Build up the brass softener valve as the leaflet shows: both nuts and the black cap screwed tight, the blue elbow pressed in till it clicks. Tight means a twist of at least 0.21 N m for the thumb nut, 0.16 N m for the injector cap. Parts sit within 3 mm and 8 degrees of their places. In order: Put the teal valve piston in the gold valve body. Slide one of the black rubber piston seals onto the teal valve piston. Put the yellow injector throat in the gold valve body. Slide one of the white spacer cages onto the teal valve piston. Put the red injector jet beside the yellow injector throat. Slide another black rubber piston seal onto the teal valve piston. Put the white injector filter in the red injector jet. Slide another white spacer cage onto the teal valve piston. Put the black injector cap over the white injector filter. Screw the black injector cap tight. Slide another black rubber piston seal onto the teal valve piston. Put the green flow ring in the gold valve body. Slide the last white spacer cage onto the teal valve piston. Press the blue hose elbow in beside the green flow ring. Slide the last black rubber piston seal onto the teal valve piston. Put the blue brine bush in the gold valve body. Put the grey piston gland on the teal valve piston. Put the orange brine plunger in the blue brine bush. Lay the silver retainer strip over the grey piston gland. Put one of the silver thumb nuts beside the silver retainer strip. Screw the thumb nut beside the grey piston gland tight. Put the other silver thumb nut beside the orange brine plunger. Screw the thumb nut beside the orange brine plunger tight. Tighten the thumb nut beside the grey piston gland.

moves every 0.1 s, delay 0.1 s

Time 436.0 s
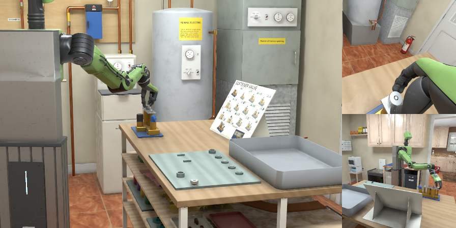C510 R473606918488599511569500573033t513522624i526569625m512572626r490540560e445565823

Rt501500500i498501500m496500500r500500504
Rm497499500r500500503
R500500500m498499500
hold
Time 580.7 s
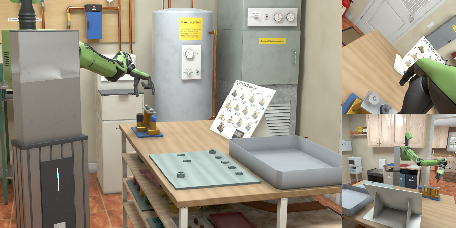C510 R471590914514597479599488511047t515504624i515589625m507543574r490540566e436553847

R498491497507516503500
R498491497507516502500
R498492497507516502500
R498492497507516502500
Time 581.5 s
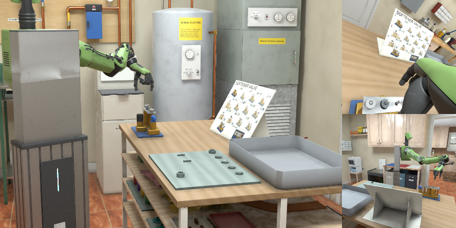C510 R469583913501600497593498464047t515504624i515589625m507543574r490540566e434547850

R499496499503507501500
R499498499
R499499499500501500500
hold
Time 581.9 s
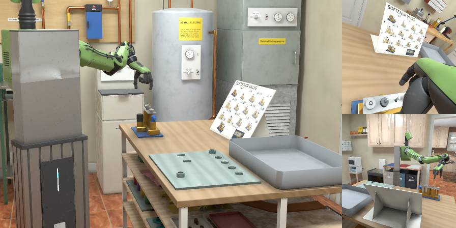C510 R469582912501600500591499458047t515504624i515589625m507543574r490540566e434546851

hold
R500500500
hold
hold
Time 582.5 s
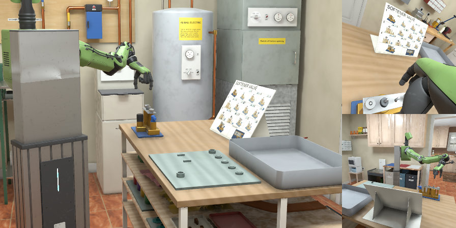C510 R469582912501600500591499458047t515504624i515589625m507543574r490540566e434546851

done
